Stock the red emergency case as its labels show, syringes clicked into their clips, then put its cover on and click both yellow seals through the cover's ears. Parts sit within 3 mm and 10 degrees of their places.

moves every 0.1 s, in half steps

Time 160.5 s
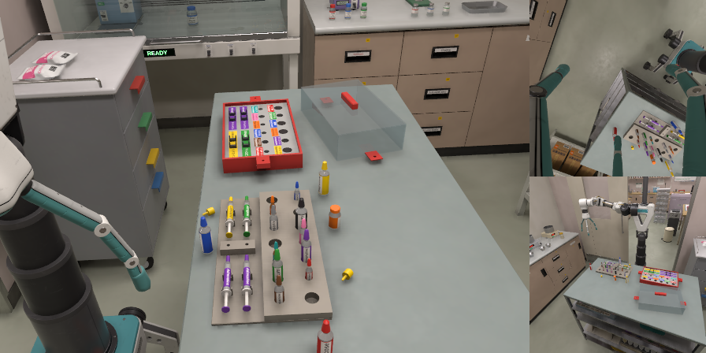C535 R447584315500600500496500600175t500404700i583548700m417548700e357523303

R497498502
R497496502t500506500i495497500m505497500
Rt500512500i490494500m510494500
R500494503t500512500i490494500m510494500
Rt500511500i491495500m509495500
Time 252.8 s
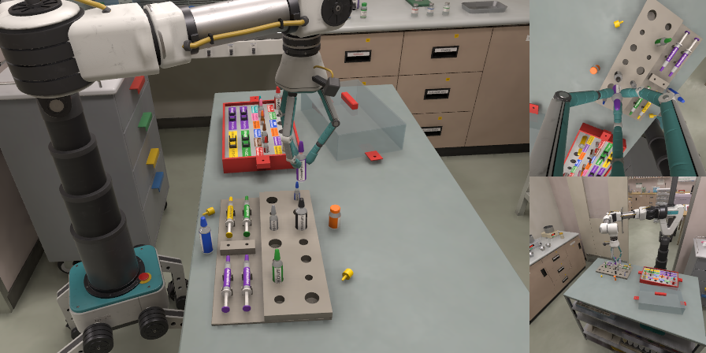C535 R514614430500600500400500499013t500486698i510506699m489506699e435543386

R487498640e557508534
R489498638500504500500
R487498640
R489496638501504502500
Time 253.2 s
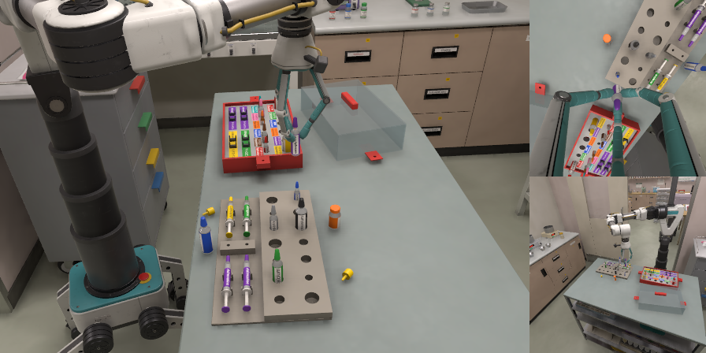C535 R513614451500600500400500501013t500486698i510506699m489506699e445545393

R489496638
R489496638503504500500
R489498638
R489498638500504500500e569512578
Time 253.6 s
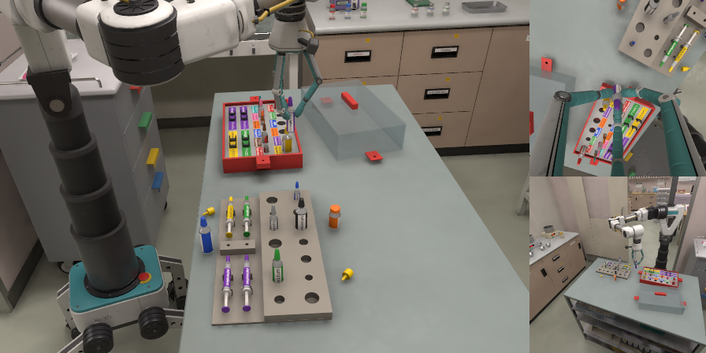C535 R511614477499600500400499503013t500486698i510506699m489506699e458548404

R489498638e567508582
R489502635500504500500
R489522623
R490546604
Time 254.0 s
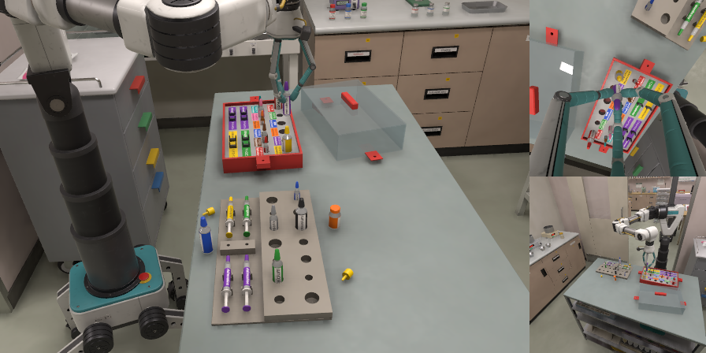C535 R510616500499600500400499505013t500486698i510506699m489506699e470550420

R490576569
R494594535t500509497i485492494m513491494
R496592511
R497576502
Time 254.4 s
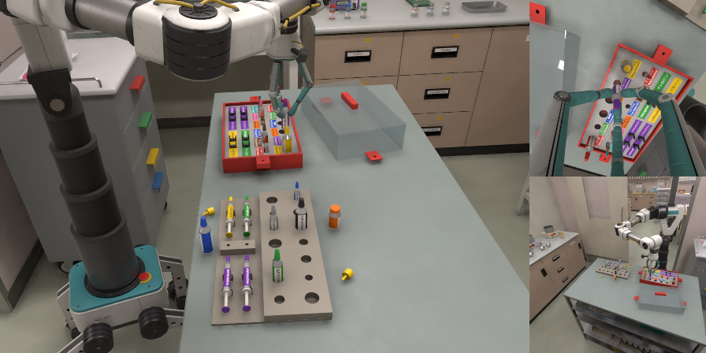C535 R510629506499600500400499505013t500486698i510506699m489506699e472557426

R497546500
R496522501
hold
hold
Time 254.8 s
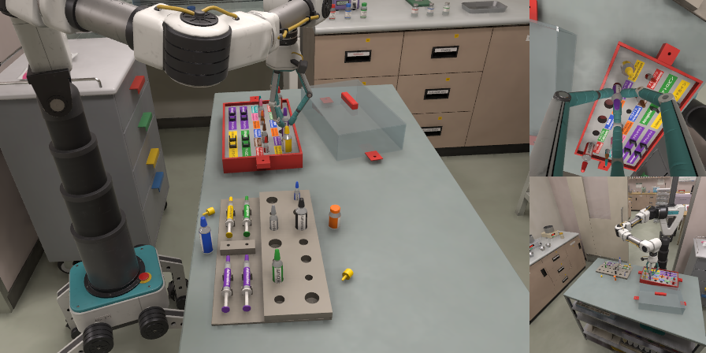C535 R509636506499600500400499505013t500486698i510506699m489506699e472559426

hold
R497504500497502500500
R497510500
R497516500
R498518501t500510497i486491494
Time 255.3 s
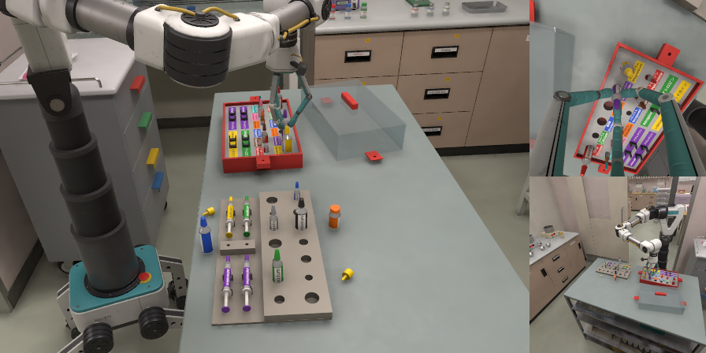C535 R509637506499600499400499506013t500486698i510506699m489506699e472560427

R497522502
R497524502
hold
R498508501
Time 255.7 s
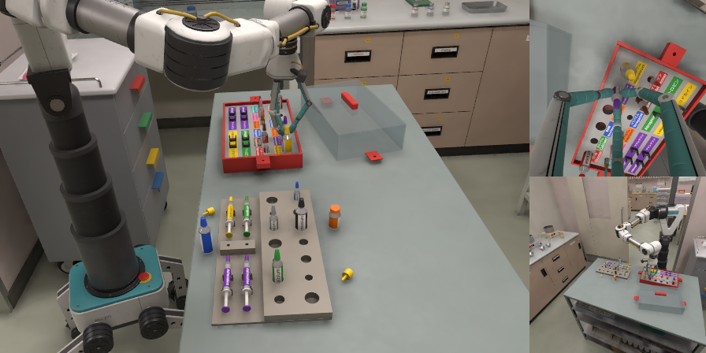C535 R509642506499600499400499506013t500486698i510506699m489506699e472561427

hold
R496498501
hold
Rt500508498i490494496m510494496
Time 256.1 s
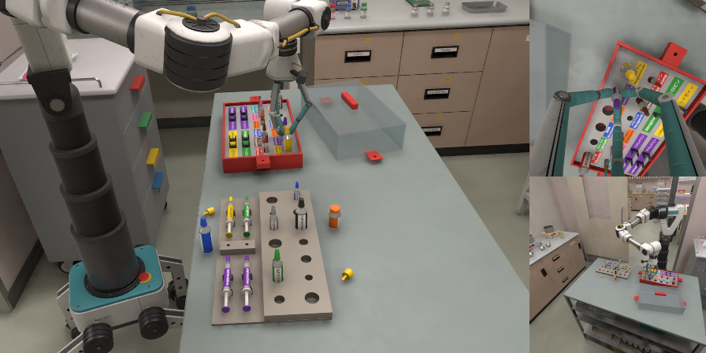C535 R509642506499600499400499506013t500486698i510506699m489506699e472562427

Rt500503499i496498499m504498499
R498496501t500499500i501500500m499500500
R498494501t500499500i501501500m499501500
R498490501t500498500i502501500m498501500
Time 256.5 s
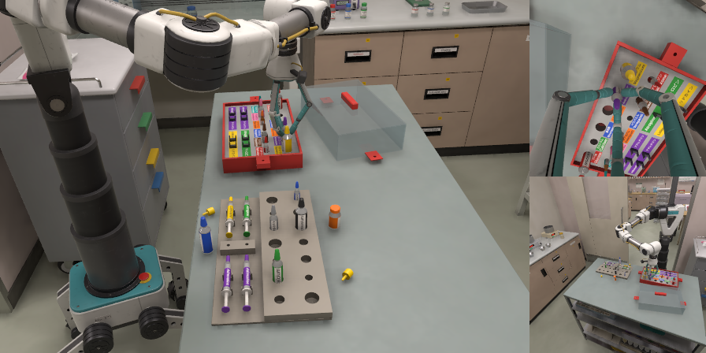C535 R509642506499600499400499506016t500484699i511506700m488506699e472561427

R497472502t500498500
R497448500t500495500i505503500m495503500
R497418490t500496500i506503500
R496404472i505503500
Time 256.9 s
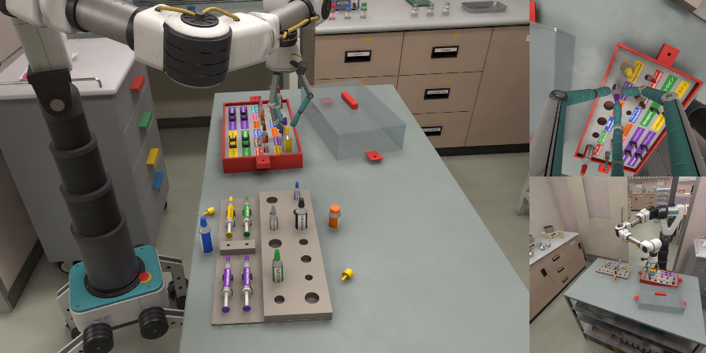C535 R509637506499600499400499506024t500480699i515509700m484509699e472559426

R493422437m498501500
R492452405t500500501m499501500
R489480379
R488492372
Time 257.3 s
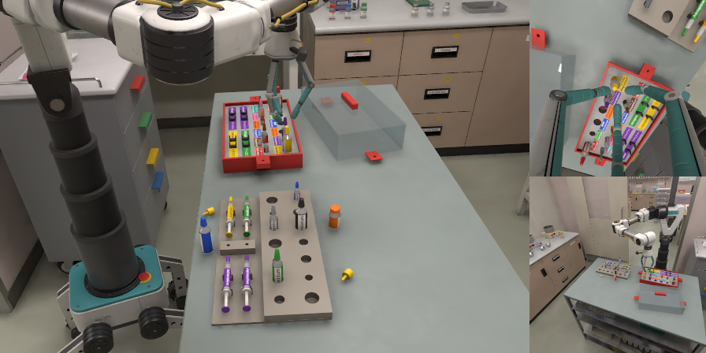C535 R509625492499600499400499506030t500479700i518511700m481510699e466554415

R489496369
R488498372
R488498372
R488498372
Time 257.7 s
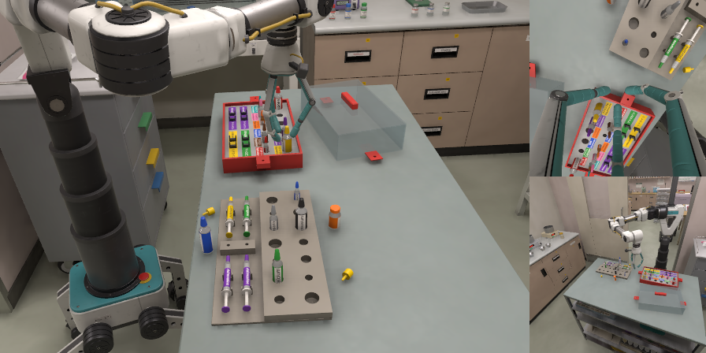C535 R507625469499600500400499506030t500479700i518511700m481510699e453550400

R488498372
R487496370
R487496370500500500500
R490496371
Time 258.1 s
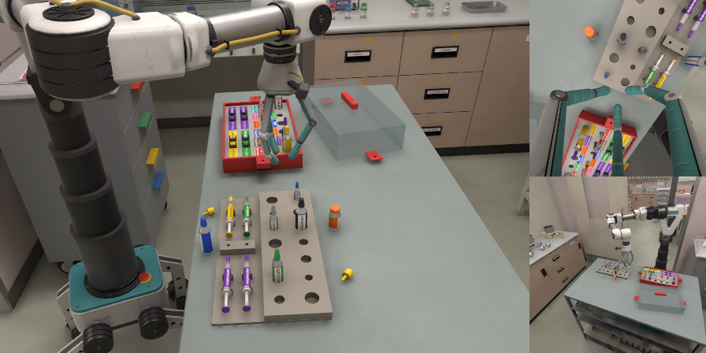C535 R505625447499600500400499506030t500479700i518511700m481510699e439546389

R490496371
R490498371
R488498372
R488498372
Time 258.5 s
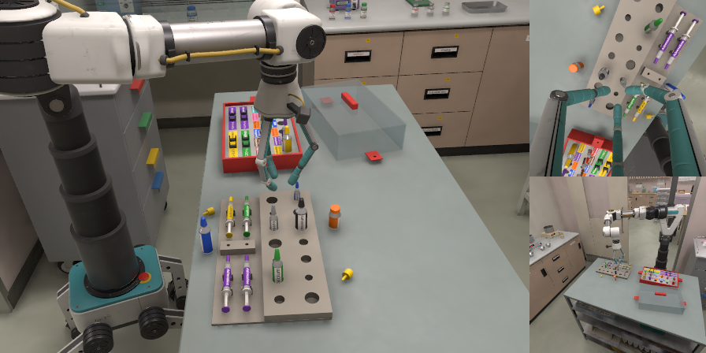C535 R504625424499600500400499506030t500479700i518511700m481510699e426541382

R487496370
R488498372e450484481
R488502375e458490485
R491508385
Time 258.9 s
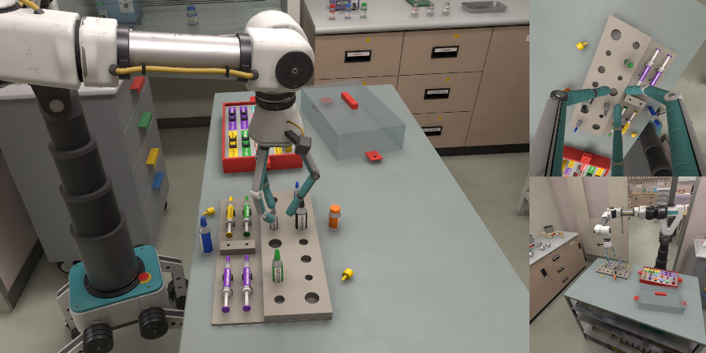C535 R502625404499600500400499506030t500479700i518511700m481510699e417537379

R493524419
R492540458
R496534488
R497518500
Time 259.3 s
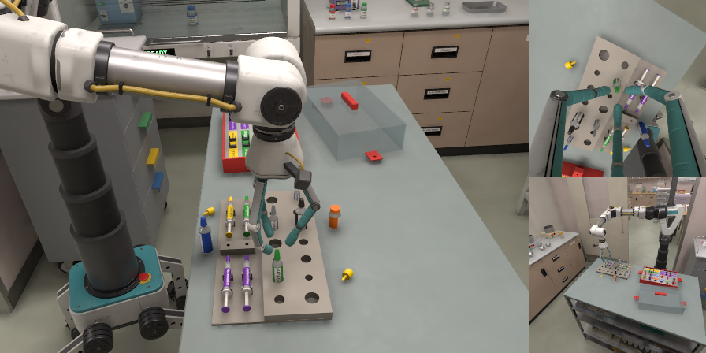C535 R501631391499600500400499506030t500479700i518511700m481511699e415537378

hold
hold
hold
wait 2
R497496502502500499500
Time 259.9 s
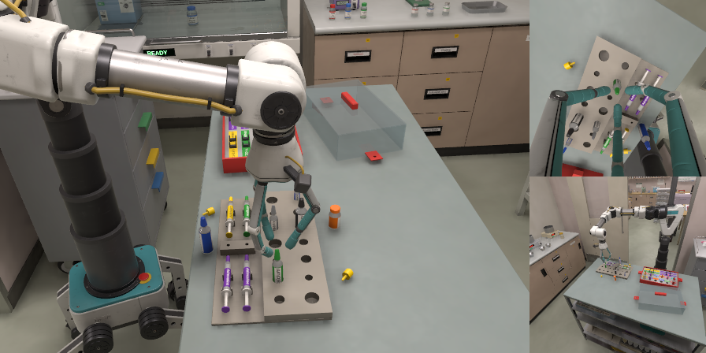C535 R501631391499600500400499506030t500479700i518511700m481511699e415537378

R498496504
hold
hold
R498512501
R498528501500498500500
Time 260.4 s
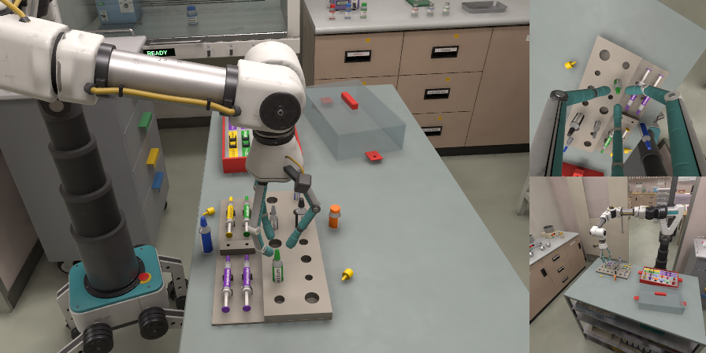C535 R502632391500600500400500506030t500479700i518511700m481511699e415537378

R497546500
R498554501
R498552501
R497544502499500498500
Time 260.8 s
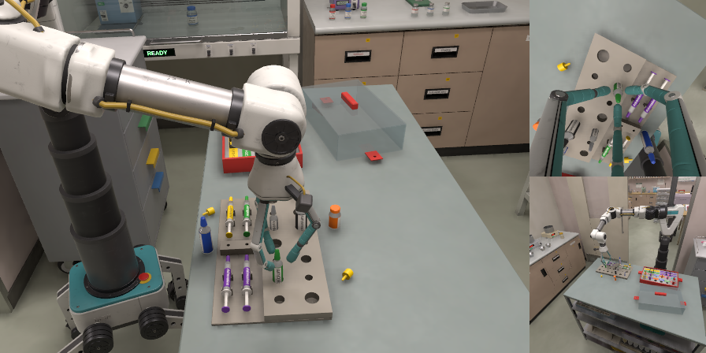C535 R502641391499600500400499505030t500479700i518511700m481511699e418538379

R497526502
hold
hold
hold
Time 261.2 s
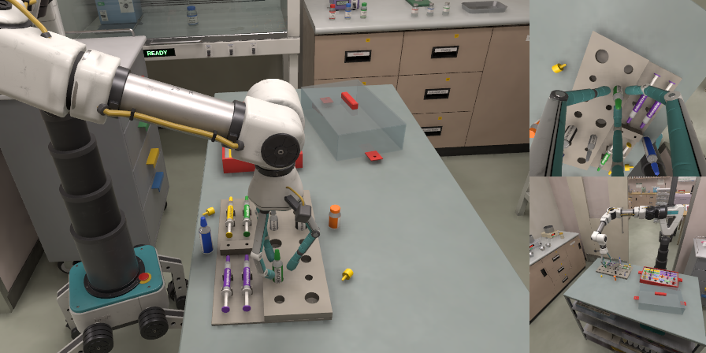C535 R502644391500600500400500505030t500479700i518511700m481511699e419539379

Rt500504500i497498500m502499500
Rt500506500i496497500m504498500
Rt500506500i496497500
Rt500506500i495497500m504498500
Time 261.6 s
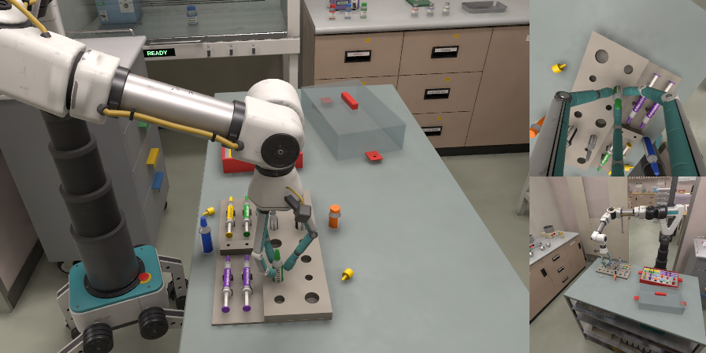C535 R502644391500600500400500505021t500484700i515508700m485509699e419539379

Rt500506500i495498500m504498500
Rt500506500i495498500m504498500
Rt500502499i498499499m501499499
Rt500506497i492495496m507495497
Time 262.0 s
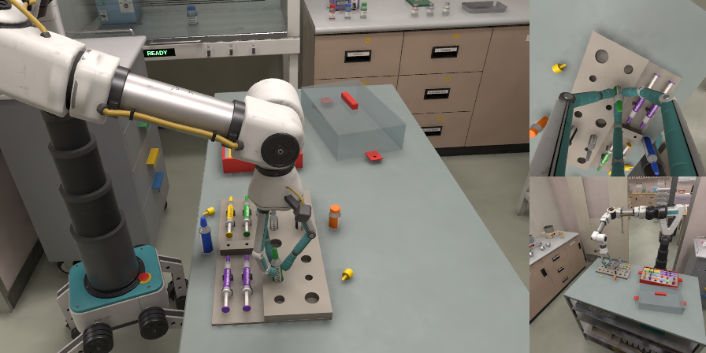C535 R502644391500600500400500505015t500488700i512507700m486508699e418539379

Rt500510496i486491494m513492495
Rt500513495i484490493m516491494
R497494502
R498476501t500512496
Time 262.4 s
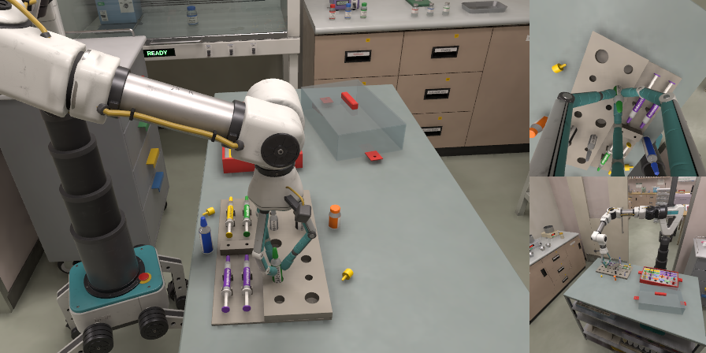C535 R502644391500600500400500505012t500490699i511507699m487508699e418539379

R498452501t500511496
R498418501
R498394504
R497378512
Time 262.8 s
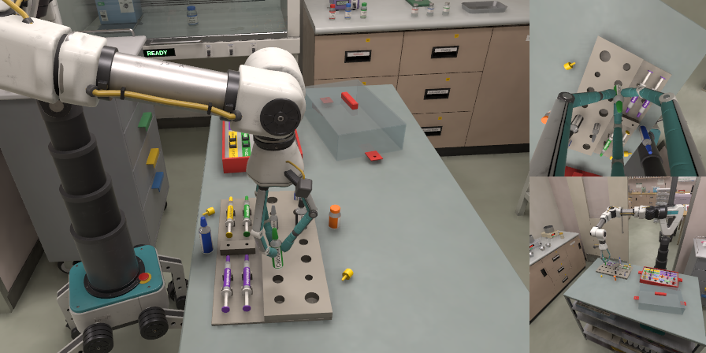C535 R502631391500600500400500505013t500490699i511507699m487507699e416537378

R498378527
R500406561500498500500
R501442596500496500500
R501476624
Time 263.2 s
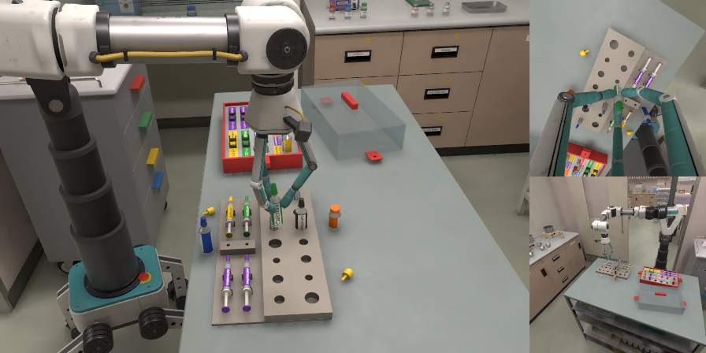C535 R502616402500600500400500504012t500490699i511507699m487507699e415535378

R502490636501496502500
R501496637501496502500
R501498637501496502500
R502498636500496500500
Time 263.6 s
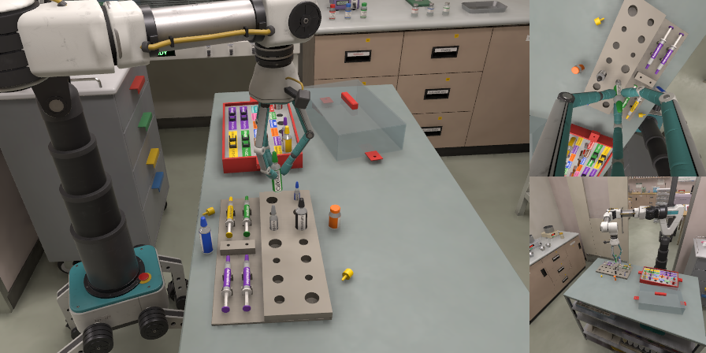C535 R503616425500600500400500501012t500490699i511507699m487507699e424539381

R502498636500494500500
R503496637m516492494e574526536
R501496637501496502500e576524542
R501496637501496502500e579520550
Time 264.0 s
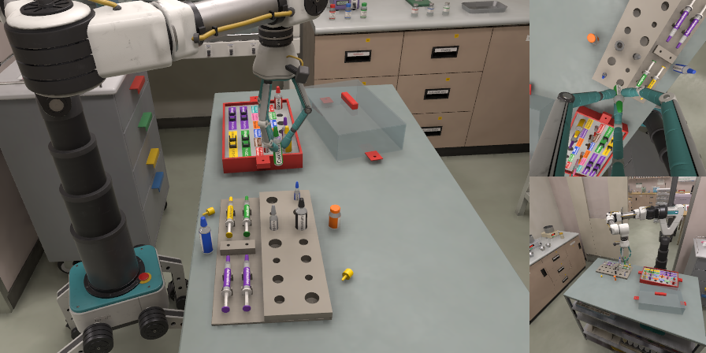C535 R504616448499600500400499499012t500490699i511507699m488508699e437544387

R501498637500496500500
R502498636500496500500
R502498636502496499500
R501496634502496499500
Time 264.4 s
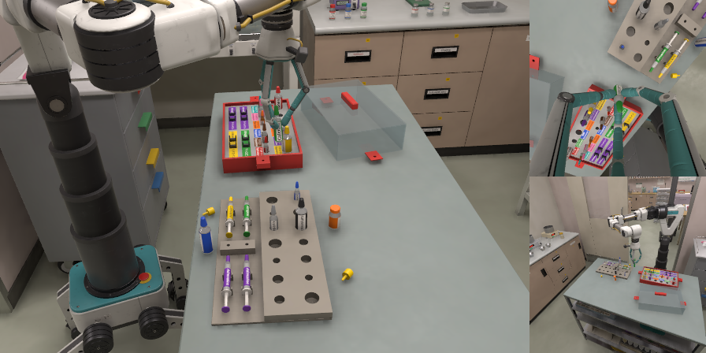C535 R505616471499600500400499496012t500490699i511507699m488508699e452548398

R499496635502496499500
R499496635500496500500
R501498637500494500500
R502498636
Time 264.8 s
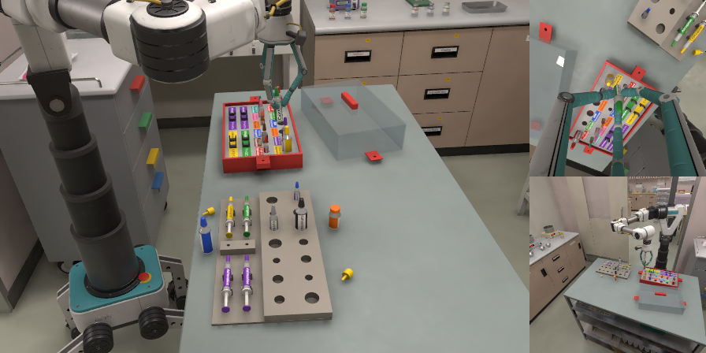C535 R506616492499600500400499494012t500490699i511506699m488508699e465552414

R502498636500496500500
R501496634502496499500t500510497i484492494
R501496637502496499500e551504610
R499496635502496499500e545500612
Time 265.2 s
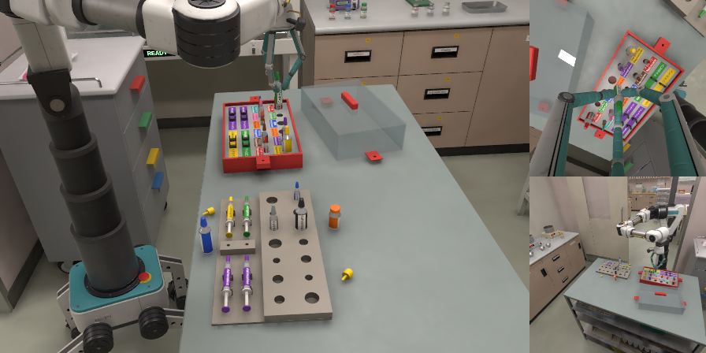C535 R507616518499600500400499491013t500490699i511507699m488508699e476554433

R501500634502496499500
R502516626502496499500
R501536611502496499500
R498566578
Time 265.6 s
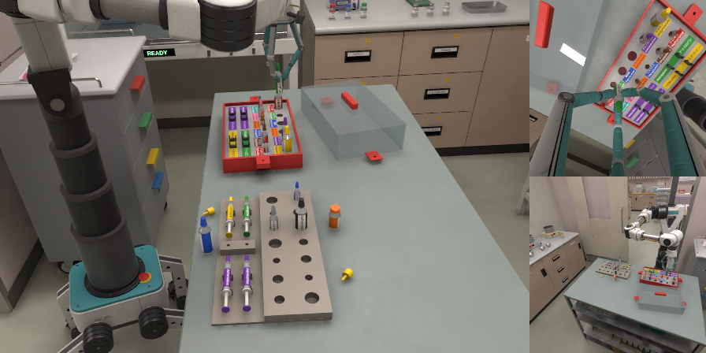C535 R508619539499600500401499489013t500490699i511507699m488508699e482555452

R496586544
R497588515
R497574502
R497546500
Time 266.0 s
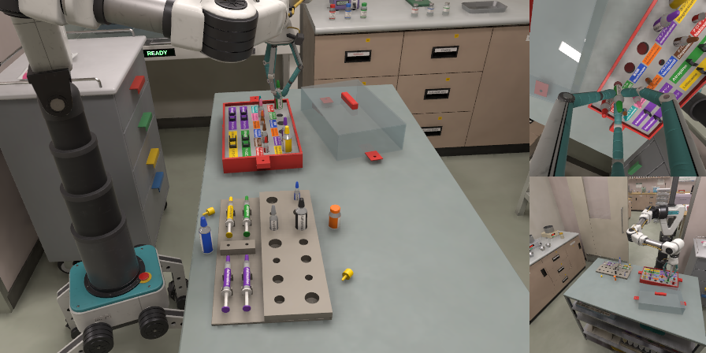C535 R507634542499600501401499488013t500490699i511507699m488508699e482561457

hold
R498504501499500498500
hold
Rm517491493
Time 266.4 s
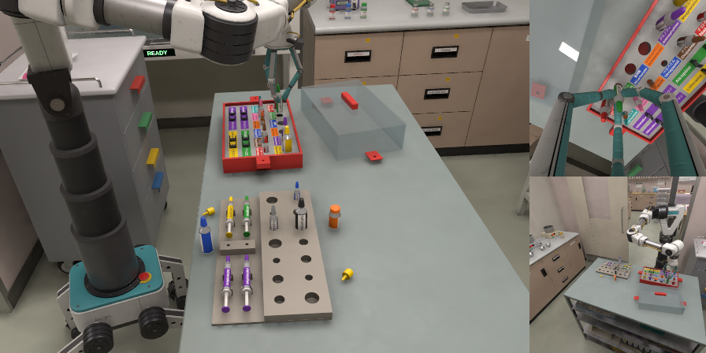C535 R508636542500600500401500488013t500490699i511507699m488508699e481563457

hold
R497498500500500503500
R498500501501500504500
R501504502501500507500
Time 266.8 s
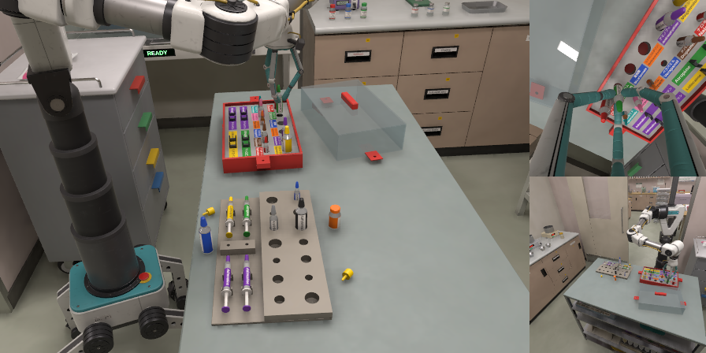C535 R508636542498600500401498488012t500490699i511507699m488508699e481563457

R501506502501500507500
R500512500
R497516500
R497524500
